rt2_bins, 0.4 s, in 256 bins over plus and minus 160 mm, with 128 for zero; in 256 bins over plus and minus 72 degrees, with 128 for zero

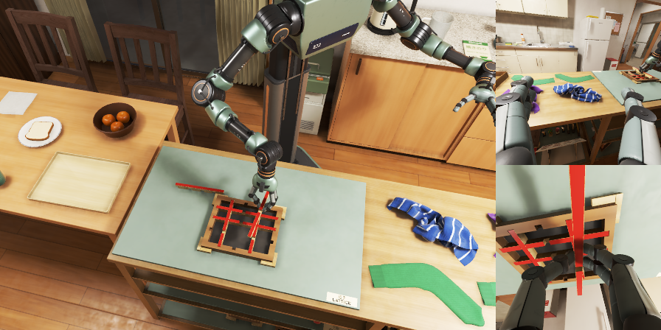R 400 -477 101, 18 -19 -96, 79 62 2, 6, tips 0 -12 145, 12 12 146, -12 11 146. L 590 346 283, 52 -85 -11, -85 -52 1, 126, tips 0 75 145, 12 -74 147, -12 -74 147. Base. Camera 981 -907 1290, -51 32 -80, 53 85 0

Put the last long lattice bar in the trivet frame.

0 142 94 127 129 126 70 255 128 128 128 128 128 128 128 128 128 128 128 128 128 128 128 0 128 128 128 128 128 128 128 128 128 128 128 128
